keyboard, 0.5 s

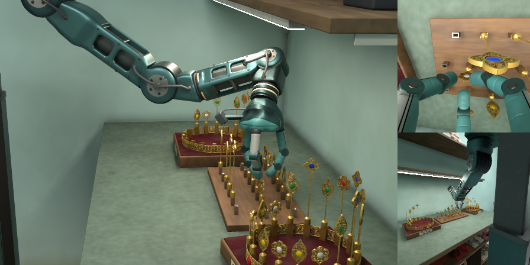R 145 427 1163, 1 99 -14, 41 12 90, 20, tips 0 -19 153, 16 9 152, -16 9 152. Base. Camera 534, 0 28 96, 100 -1 0

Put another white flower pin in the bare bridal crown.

> f24 w1 x17 thumb 0 10 0 index -8 -4 1 middle 6 -4 2
